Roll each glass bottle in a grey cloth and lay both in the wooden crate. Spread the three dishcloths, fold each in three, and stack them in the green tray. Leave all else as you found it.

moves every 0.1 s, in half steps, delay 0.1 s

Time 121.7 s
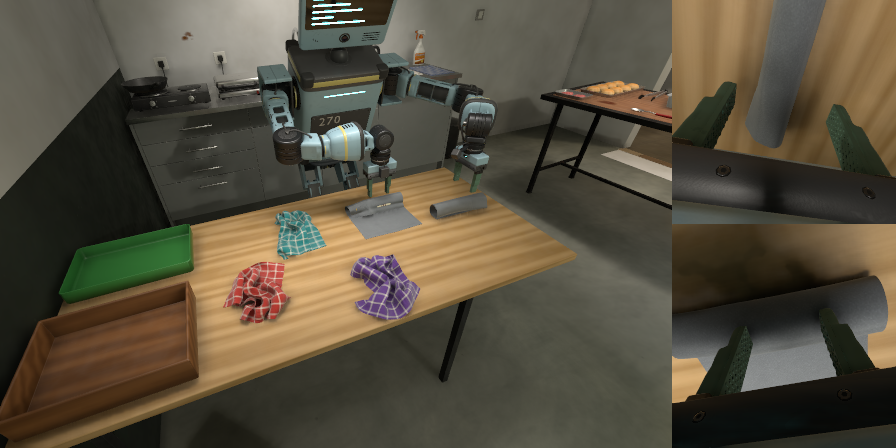C536 R538659513500600500594501535060e462603499 L613647501500600500465500594080e629594576

R500506500
R500506500
R500506500
R500506500
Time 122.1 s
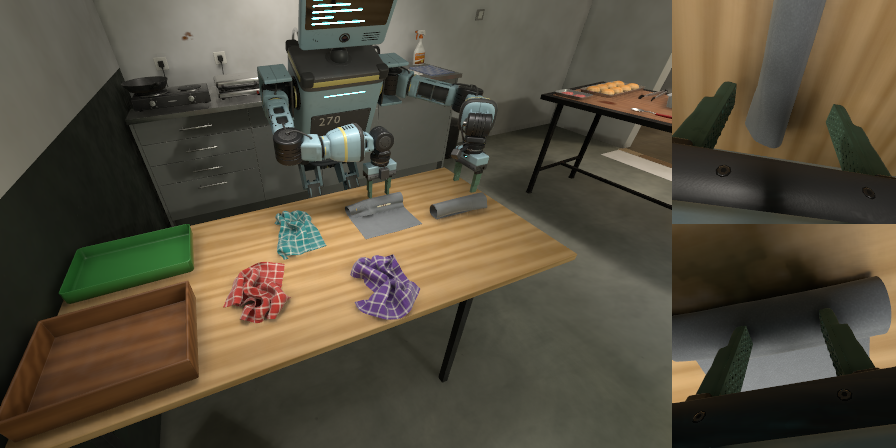C536 R538660513500600500594501535060e462603499 L613647501500600500465500594080e629594576

hold
R500500500
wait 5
R500502498
R501502496500502500500
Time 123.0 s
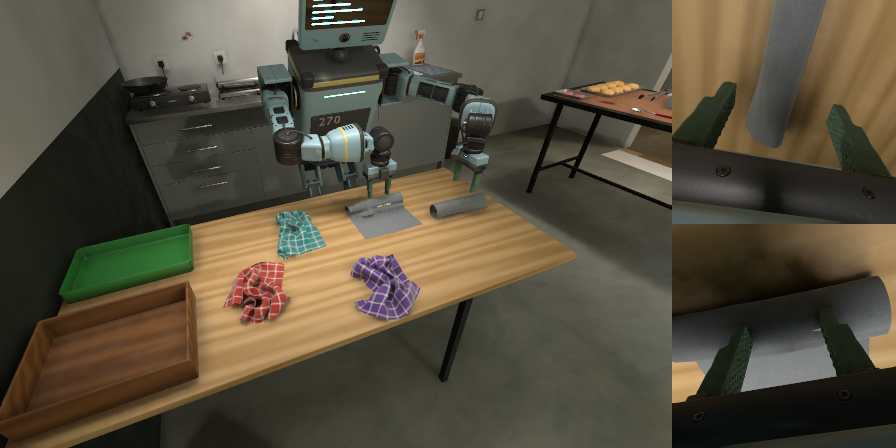C536 R538660513500600500594500535060e462604499 L612647501500600500465500594080e629594576

R502502490
R504502484
R505504481
R507504481
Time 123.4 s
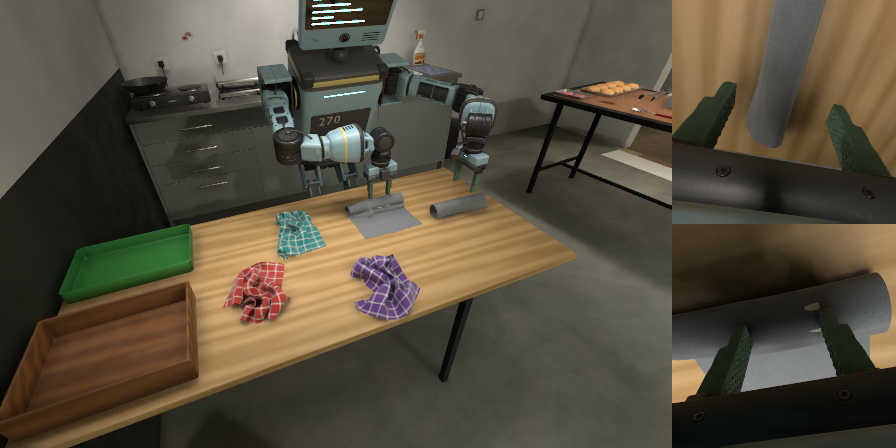C536 R539660511500600500594500534060e462603499 L612647501500600500465500594080e629594576

R506504483
R504502482
R505502481
R507504481
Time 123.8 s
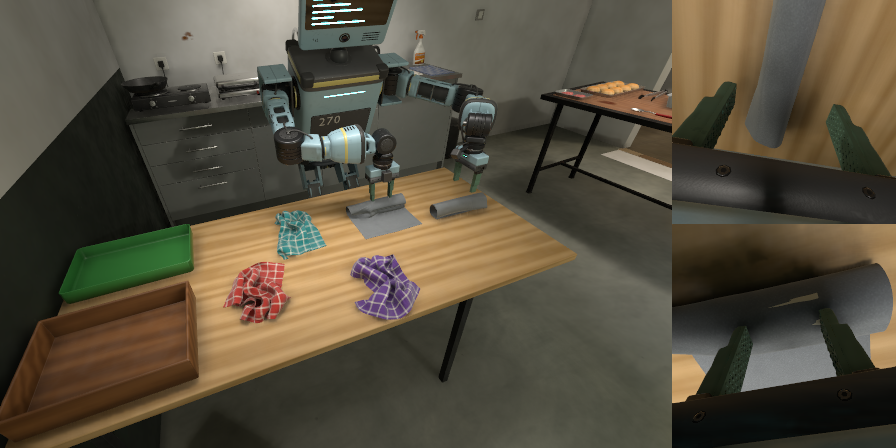C536 R540660507500600500594500534060e463603499 L612647501500600500465500594080e629594576

R507502481
R507502481
R507502481
R507502481
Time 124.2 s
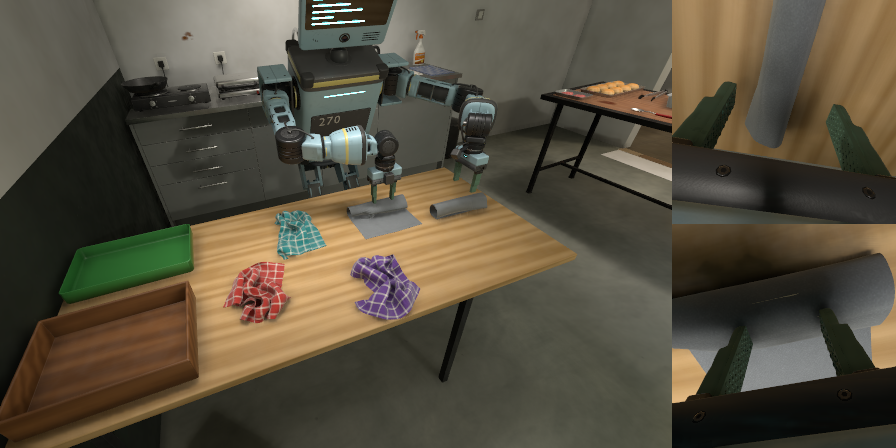C536 R542660503500600500594500534059e464602500 L612647501500600500465500594080e629594576

hold
hold
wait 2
R500498500
R500494502
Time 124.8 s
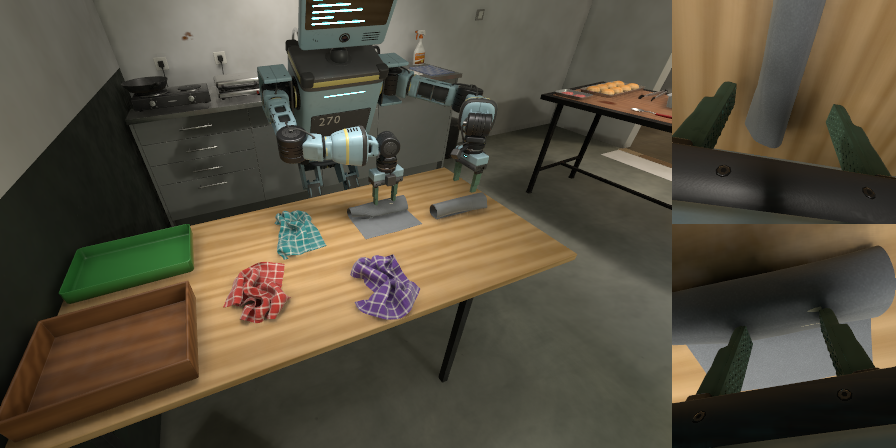C536 R543660501500600500594500534059e465602500 L612647501500600500465500594080e629594576

R499488504
R496486507
R491492520
R488498532
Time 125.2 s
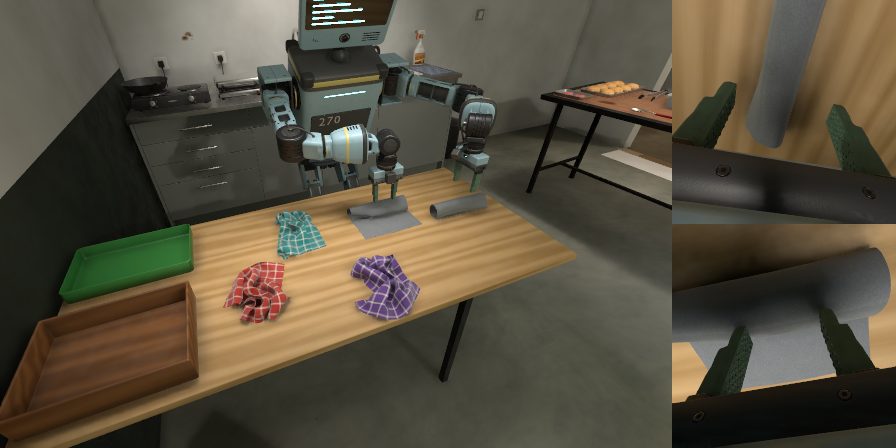C536 R542658502500600500594500534060e464601499 L613647501500600500465500594080e629594576

R492502525
hold
R500500500
hold
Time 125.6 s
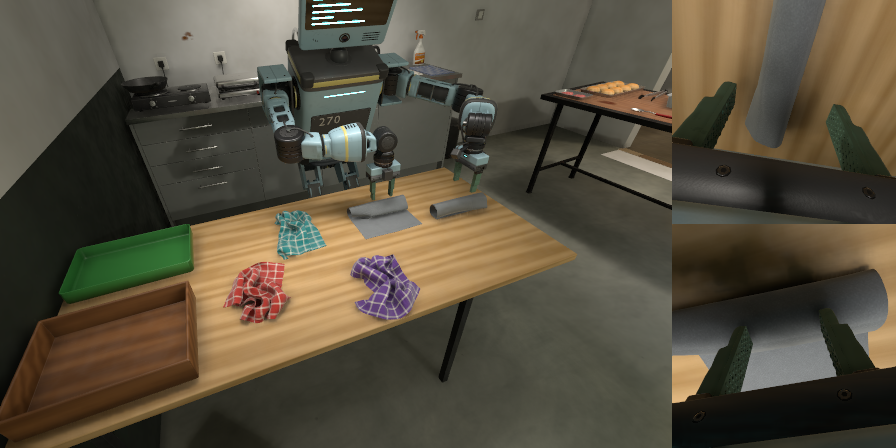C536 R541658506500600500594501534060e464601499 L612647501500600500465500594080e629594576

hold
R500500502
R499502504
R500504502
R500506500
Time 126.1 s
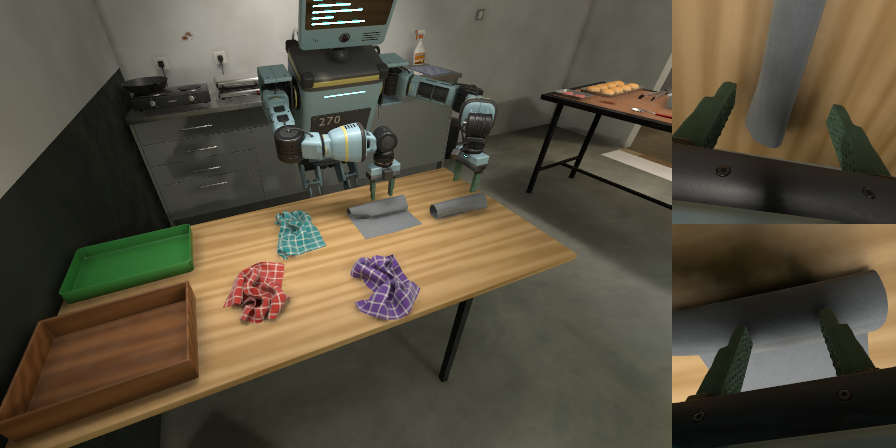C536 R540658507500600500594500534060e464602499 L613647501500600500465500594080e629594576

R500506500
R500506500
R500506500
R500508500
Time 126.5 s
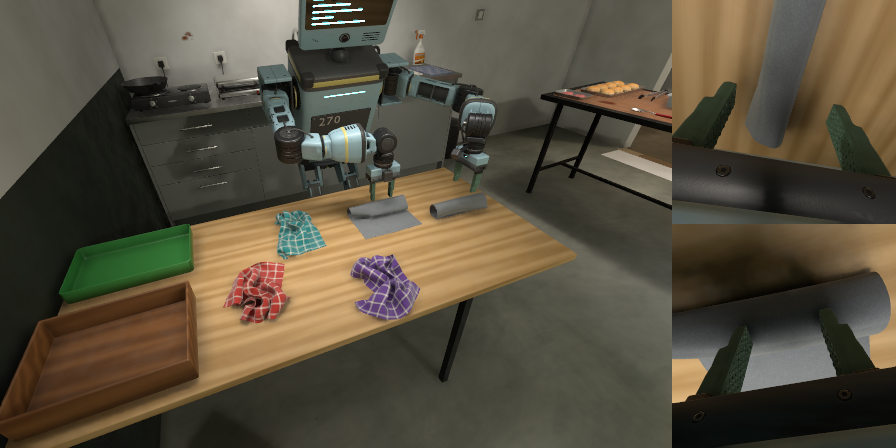C536 R540659507500600500594500534060e464602499 L613647501500600500465500594080e629594576

R500508500
R500506500
R500500500
hold
hold
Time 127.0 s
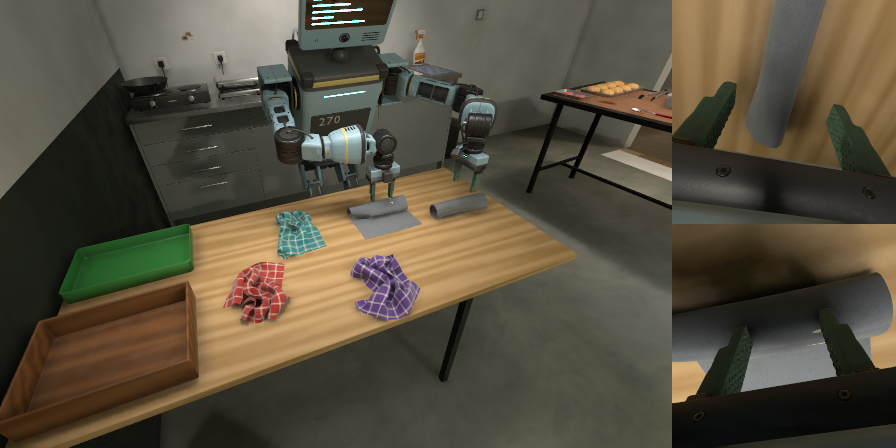C536 R541660507500600500594500534060e463603499 L613647501500600500465500594080e629594576

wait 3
R500502498
R501502496
R502502490
R506502483
R507502479
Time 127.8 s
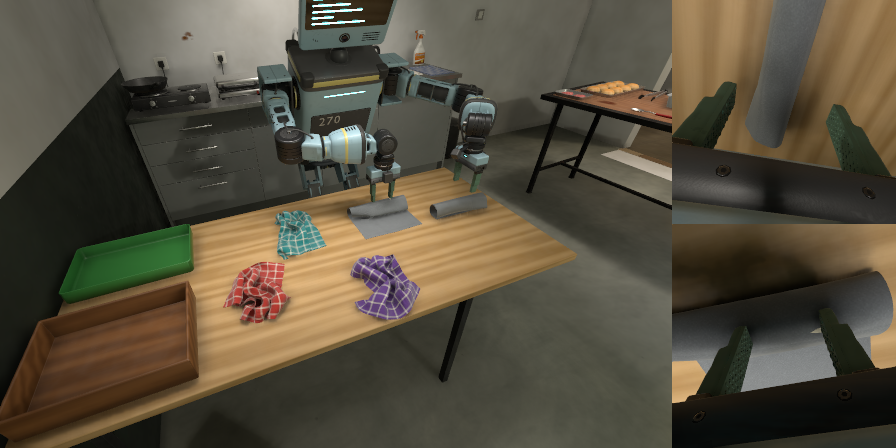C536 R541660505500600500594500534060e464602500 L612647501500600500465500594080e629594576

R507502481
R507502481
R507502479
R507502479500500500500
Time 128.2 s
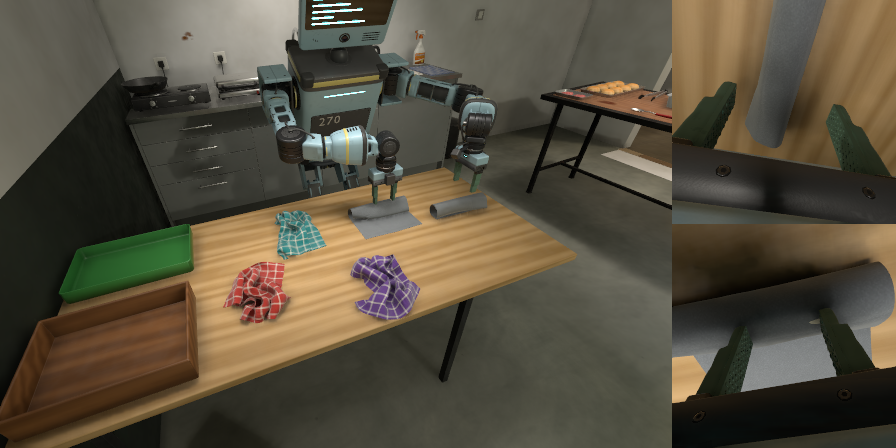C536 R542660502500600500594500534060e465602500 L612647501500600500465500594080e629594576

R507504479
R507504479
R507504481
R507502481
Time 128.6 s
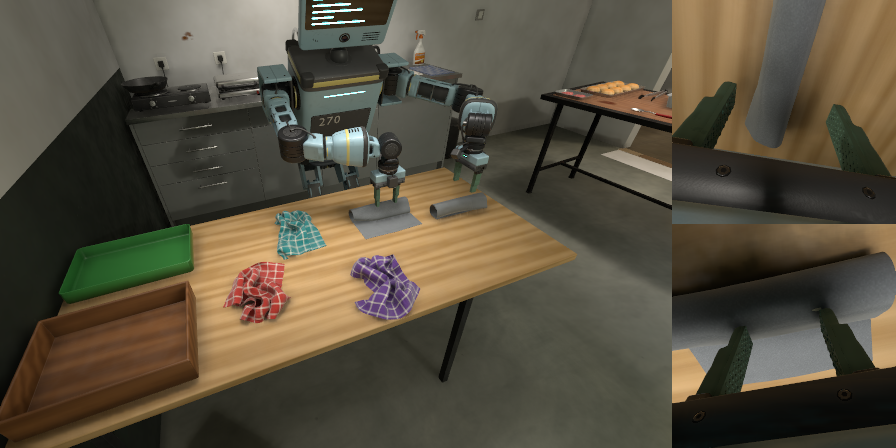C536 R544660497500600500594500534060e467601500 L612647501500600500465500594080e629594576

R505502481
R503502488
hold
hold
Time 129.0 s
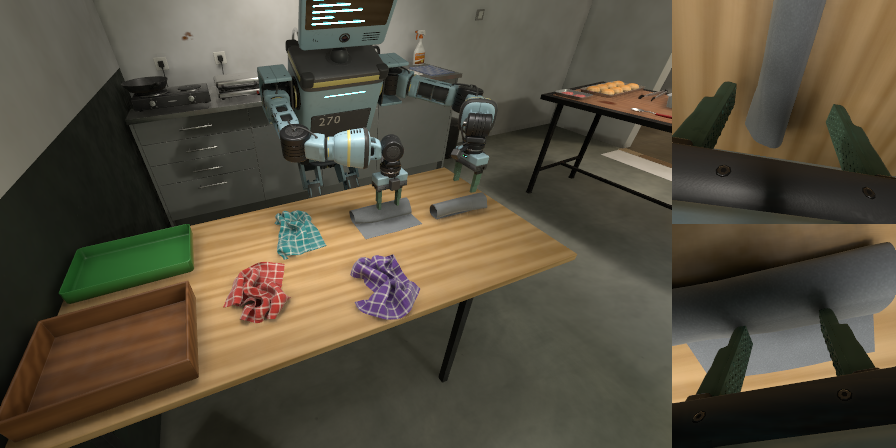C536 R545661494500600500594500534060e468601500 L613647501500600500465500594080e629594576

hold
R500498500
R500494500
R500490502
R499488506
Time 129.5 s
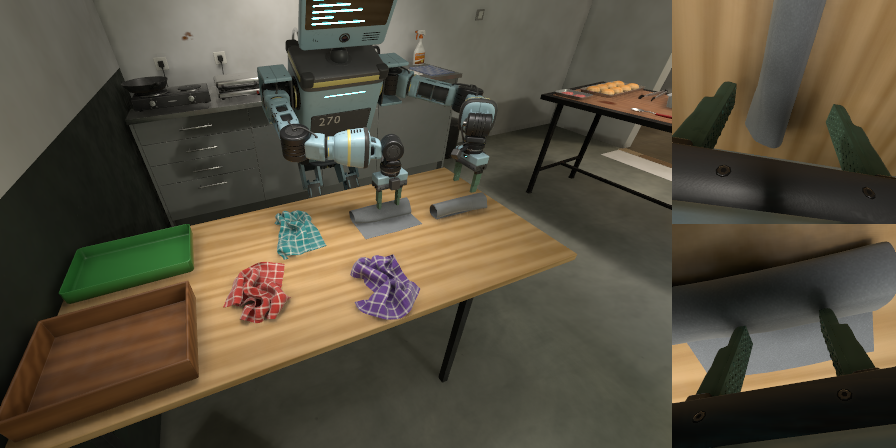C536 R545660494500600500594500534060e468601500 L613647501500600500465500594080e629594576

R494492515
R492498523
R490502526
R490502524
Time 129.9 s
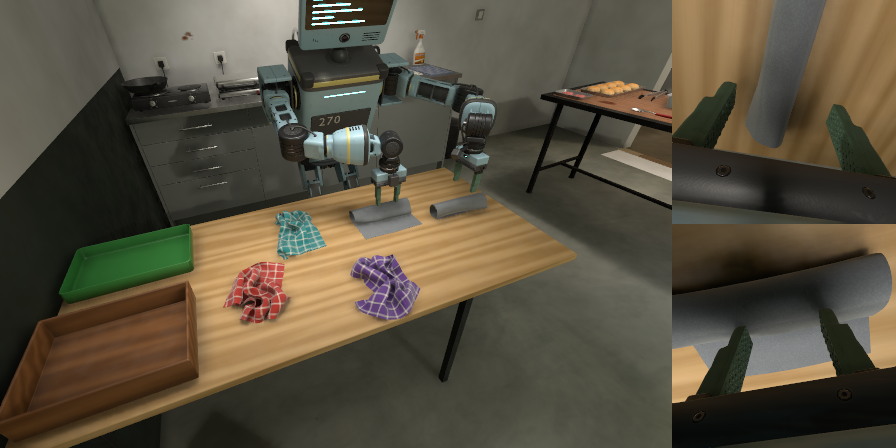C536 R544658497500600500594500534060e467600500 L613647501500600500465500594080e629594576

R494500515
hold
hold
hold
R500500502
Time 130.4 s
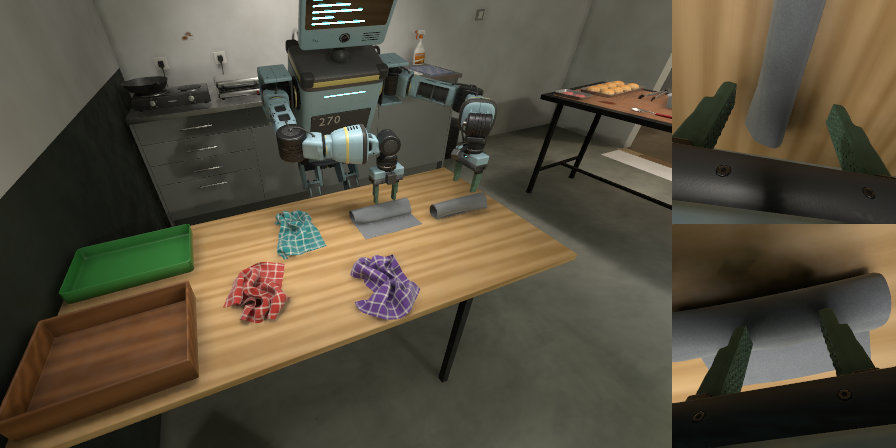C536 R543658500500600500594500534060e465601499 L613647501500600500465500594080e629594576

R499498506
R499500506
R499504504
R500506500
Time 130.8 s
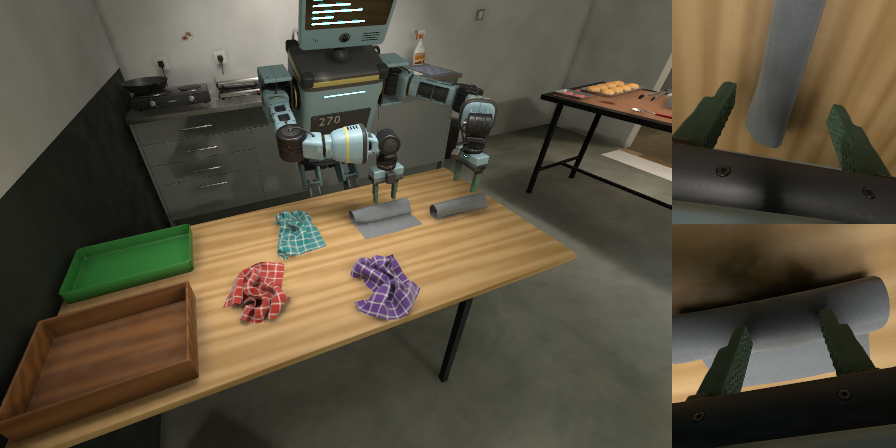C536 R543658501500600500594500534060e465601499 L613647501500600500465500594080e629594576

R500506500
R500506500
R500508500
R500506500
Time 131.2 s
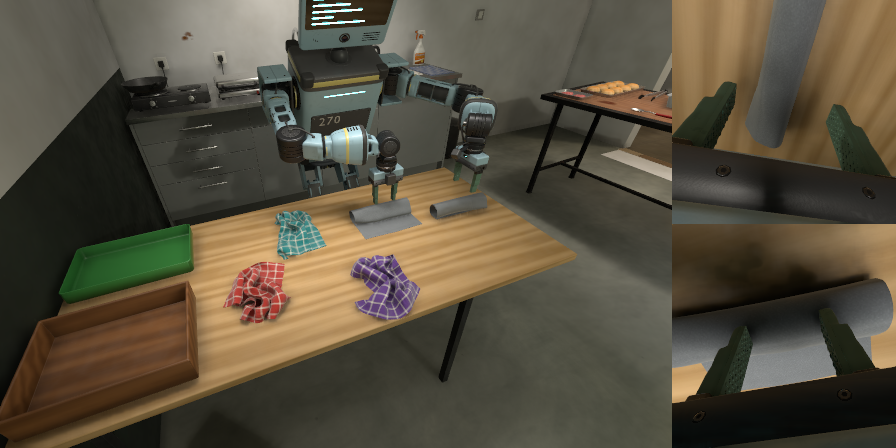C536 R542660501500600500594500534060e465601500 L613647501500600500465500594080e629594576

R500506500
R500500500
hold
hold
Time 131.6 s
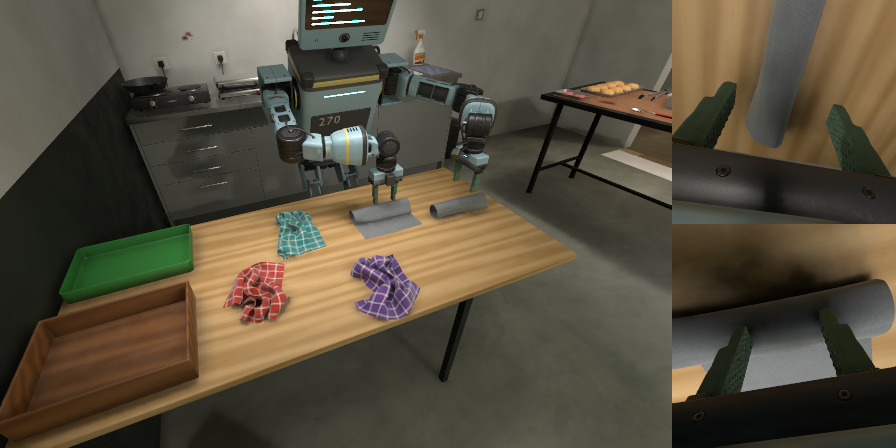C536 R542660501500600500594500534060e465602500 L612647501500600500465500594080e629594576

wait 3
R500502498
R501504494
R505504489
R506504483500498500500
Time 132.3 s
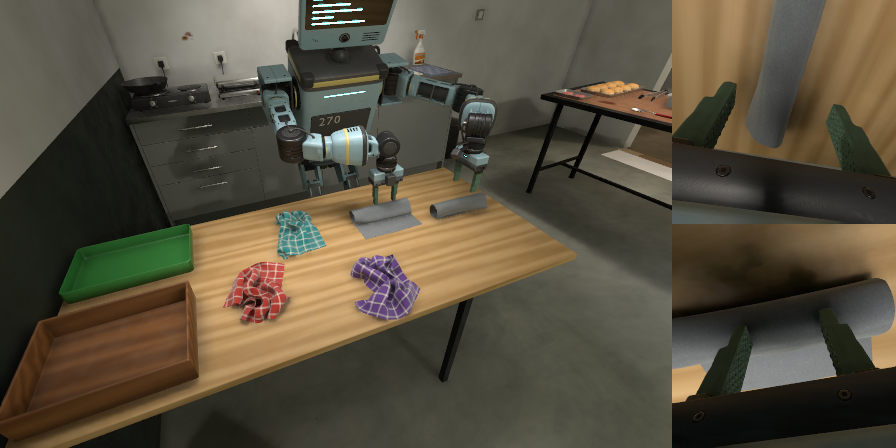C536 R543660501500600500594500534060e465602500 L612647501500600500465500594080e629594576

R507504481
R507504481
R507504481
R507504481
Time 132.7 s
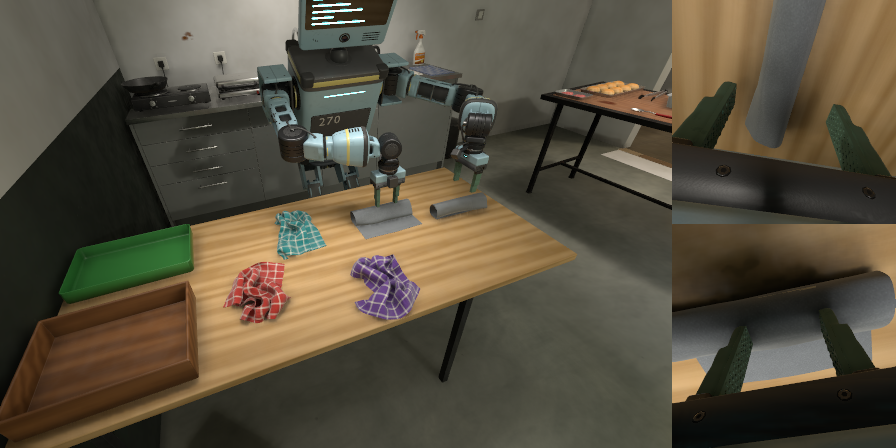C536 R544660497500600500594500535060e467601500 L612647501500600500465500594080e629594576

R507502481
R507502481
R507504481
R507504481
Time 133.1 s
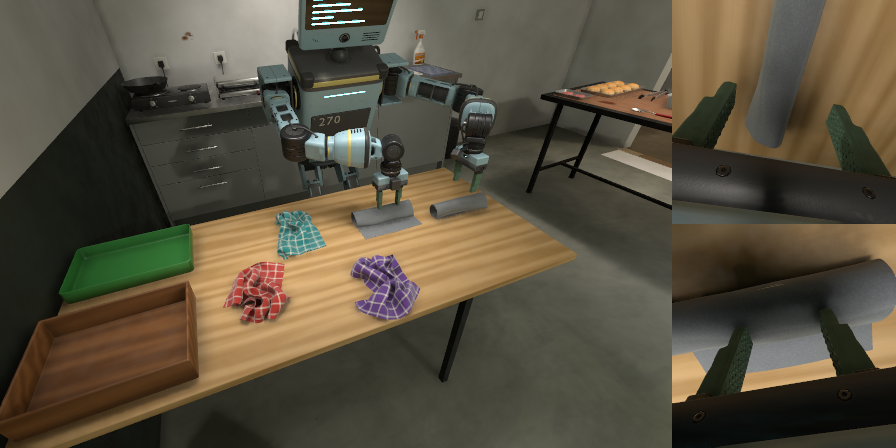C536 R546660493500600500594500535060e468601500 L612647501500600500465500594080e629594576

R507502481
R507502481
hold
hold
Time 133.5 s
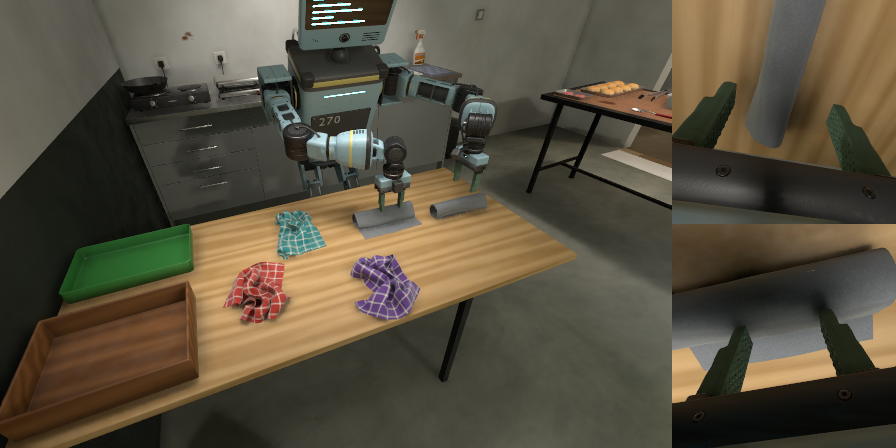C536 R547660489500600500594500535060e471600501 L612647501500600500465500594080e629594576

hold
R500498500
R500494500
R500490502
